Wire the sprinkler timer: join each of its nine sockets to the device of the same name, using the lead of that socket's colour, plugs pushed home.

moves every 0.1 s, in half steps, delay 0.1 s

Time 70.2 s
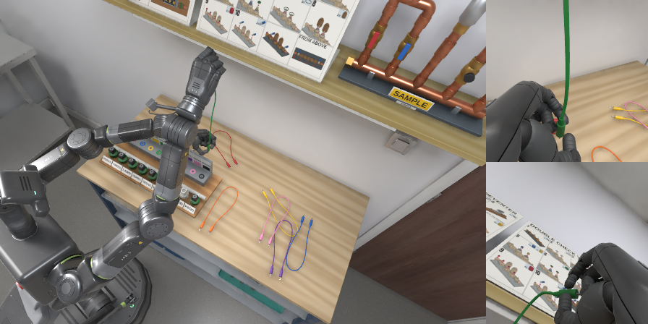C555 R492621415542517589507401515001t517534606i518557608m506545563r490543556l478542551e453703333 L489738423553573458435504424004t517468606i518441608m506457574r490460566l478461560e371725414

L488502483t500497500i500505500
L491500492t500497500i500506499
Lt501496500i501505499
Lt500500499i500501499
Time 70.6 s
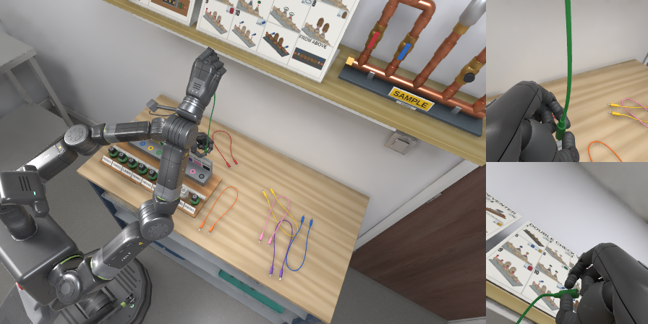C555 R493621415542517589507401515001t516534606i518557608m506545563r490543556l478542551e453703333 L487738420553573458435504424000t517465607i519447608m506457574r490460566l478461560e368724418

Lt501496497i501503497m500500498r500500498l501500498
Lt501492495i502507495m500500497r500500497
Rt502506498 Lm500500497l501500497
L497496499t500494497m500500497r500500497
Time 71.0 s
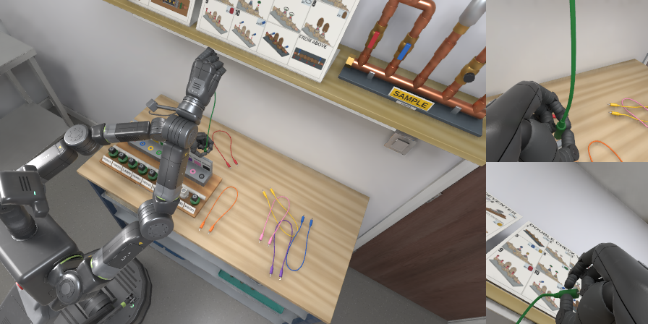C555 R492621415542517589507401515001t516534606i518557608m506545563r490543556l478542551e453703333 L487738420553573458435504424000t518463605i521450606m506457571r491460564l479461558e368724418

L498496501t500493497i499506497m500500497r500500497l501500497
L498496501i499506497m500500497
Lt501493497i499506497m500500497r499500497l500500498
Lt501492497m500500497l500500498
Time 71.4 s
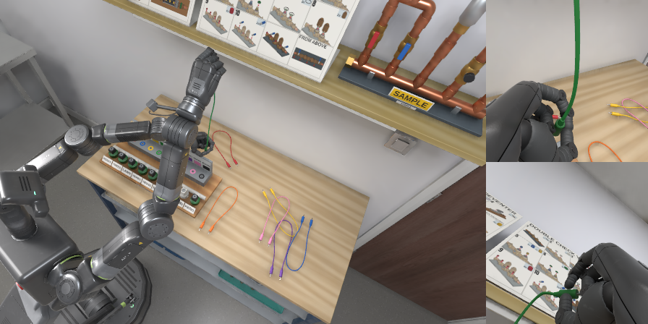C555 R492621415542517589507401515001t517534607i518557608m506545563r490543556l478542551e453703333 L488738420553573458435504424000t517461605i522452606m506456567r491460561l480461555e368724418

Lt501495498i499504498m500500497r500500497l500500498
Lt501494498r500499497l500499498
Li501503498m500499498l500499498
hold
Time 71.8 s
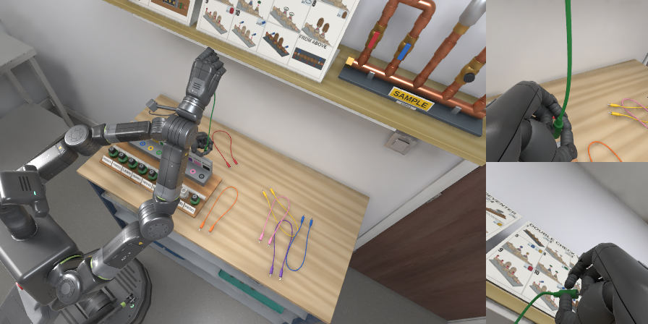C555 R492621415542517589507401515001t517534607i518557608m506545563r490543556l478542551e453703333 L488738420553573458435504424000t517461606i520451607m506456564r490459558l479460552e369724417

Lr500499499l500499499
Li500505497r500498499
Lt501493496i500506496l500499499
Lt501495498i500504498
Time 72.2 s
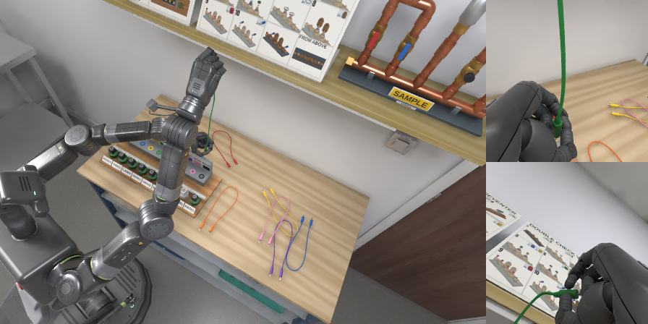C555 R492621415542517589507401515001t517534607i518557608m506545563r490543556l478542551e453703333 L488738420553573458435504424000t517461606i519450607m506455563r490458556l478459551e369724417

hold
Lt501495497i499504497r499499500
Lt502493496i502506496
Lt502492496
R492498494 Lt502496497i501503497m500500501r500501501l500500501
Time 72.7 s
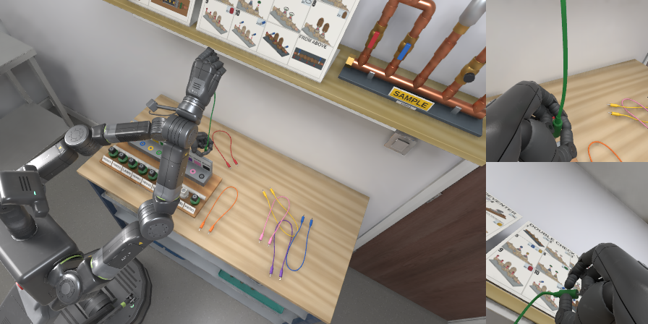C555 R492621415542517589507401515001t517534607i518557608m506545563r490543556l478542551e453703333 L488738420553573458435504424000t517461606i519450607m506455563r490457556l478458551e369724417

R487498485 Lt501505500i499491500m500500504r500502503l501502503
R485498480 Lt499516502i497479501m500501509r500501505l501503505
R482498477 Lt499517500i497477501m500501509r500502508l500502504
R482498478 L497496499t499514500i497480499m500501508l500501503
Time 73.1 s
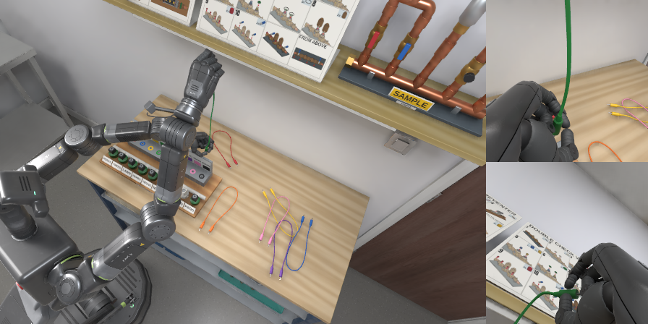C555 R491621413543517589507401515001t517534607i518557608m506545563r490543556l478542551e455705332 L488738420553573458435504424002t518465606i518441608m506456567r490458559l479460554e369724417

R484498478 L498494501t500508500i499488498m500500505
R487496485e508504487 L498492501i500497500m500500502r500500502l501500502
R491496490 L496490501t500502500i500502501
L497492499i500504501m500500499l501500502
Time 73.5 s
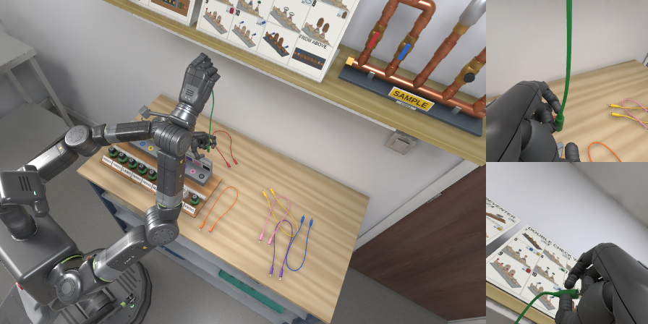C555 R489621409543517589507401515001t517534607i518557608m506545563r490543556l478542551e457707330 L488738421553573458435504424026t517480607i516421607m506457575r490460565l478461557e369724417

L498490501
R496498501 L498492501l500500502
L496492501
L496492499
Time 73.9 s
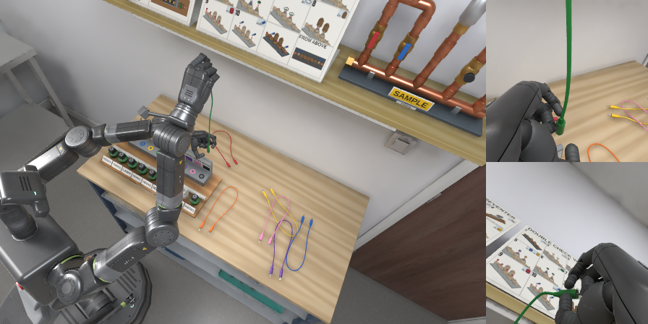C555 R488621408543517589507401515001t517534607i518557608m506545563r490543556l478542551e457706329 L488736421553573458435504424025t517481606i516425608m506457574r490460566l479461559e370724416

L497492499
L497492499
hold
hold
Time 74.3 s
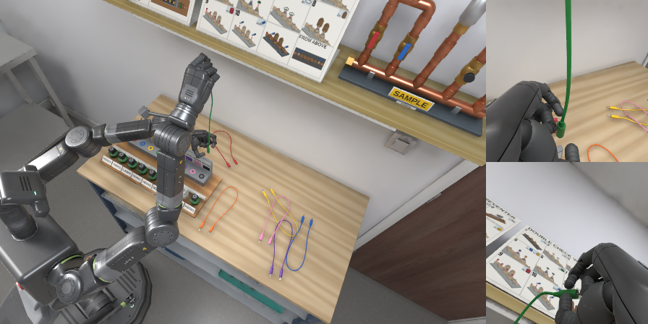C555 R489621408542517589507401515001t517534607i518557608m506545563r490543556l478542551e457706329 L489735421553573458435504424025t516481606i516425608m506457574r490460566l478461560e370723415

hold
L496502506503500501500t500497500i500503500
L497506511504500501500t500496500i500505500
L497506509504500501500i501505500
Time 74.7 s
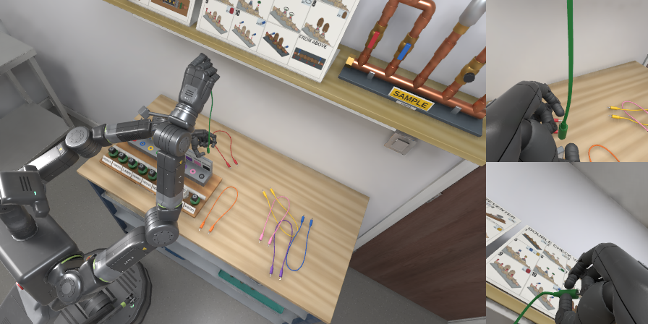C555 R489621408542517589507401515001t517534607i518557608m506545563r490543556l478542551e457706329 L489736422553574459435504424023t516479606i516427608m507457574r490460566l478461560e370723415

Li500505500
Rt502506497 Li500505500
Lt501497500i501505500
Lt501497500i501505500
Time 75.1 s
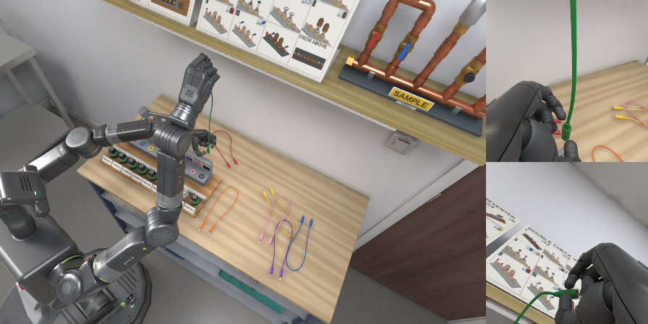C555 R489621408542517589507401515001t517534607i518557608m506545563r490543556l478542551e457706329 L489737423553575460435505424017t516477606i517433608m507457574r490460566l478461560e371724415

Lt501496500i501505500
Lt500496500i500505500
Lt500496500i500505500
Lt500496500i500505500
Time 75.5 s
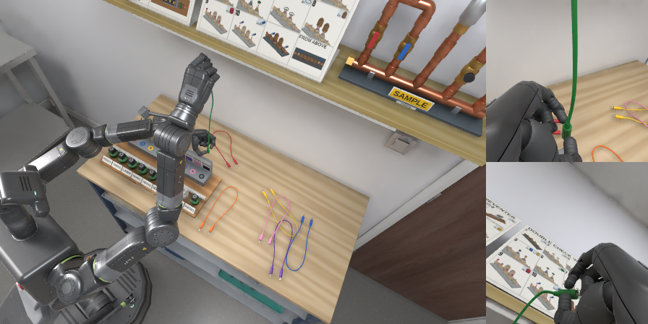C555 R489621408542517589507401515001t518534607i518557608m506545563r490543556l478542551e457706329 L489737423553575460435505424009t517472606i518439608m507457574r490460566l478461560e371724415

Lt500496500i500505500
Lt500496500i500505500
Lt500496500i501505500
Lt501498498i501503497l501500499
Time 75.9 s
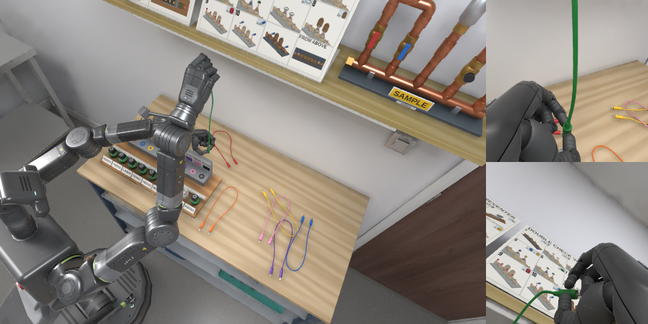C555 R489621408542517589507401515001t518534607i518557608m506545563r490543556l478542551e457706329 L489737423553575460435505424002t517468607i518444609m507457574r490460566l478461560e371724415

Lt501493496i502507495m500500497r500500497l501499498
Lt501489493i502511492l501500497
Lm500500497r500500497l501500497
Lt501488494i501513492m500500497r500500497l501500497
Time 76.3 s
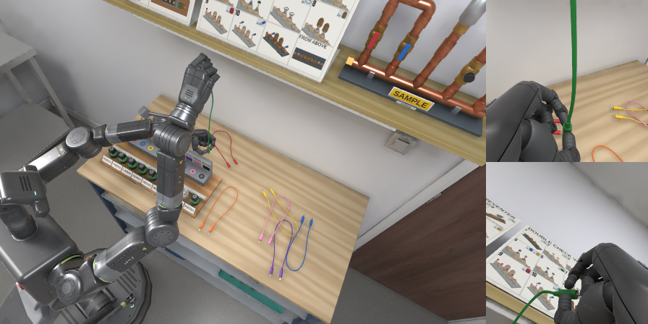C555 R489621408542517589507401515001t518534607i518557608m506545563r490543556l478542551e457706329 L489737423553575460435505424001t518466606i521444608m507457571r490460564l479461557e371724415

Lm500500497r500500497
Li500514492m500500497r500500497l500500498
Lm500500497r500500497l500500498
hold
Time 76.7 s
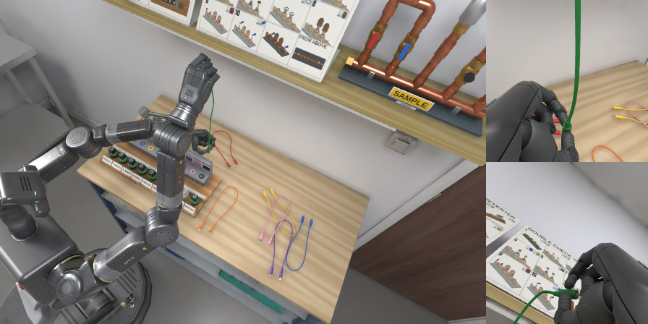C555 R489621408542517589507401515001t518534607i518557608m506545563r490543556l478542551e457706329 L489737423553575460435505424001t517466606i518444609m507457568r490460560l479461554e371724415

L496496499i503514491m500500497r500499497l500499498
R493506498499498503500 L491488499501500497500
R492518494497496505500 L485478501504502494500
R490536489494494513500 L474462504510506491500m500499498r500499499l500499499
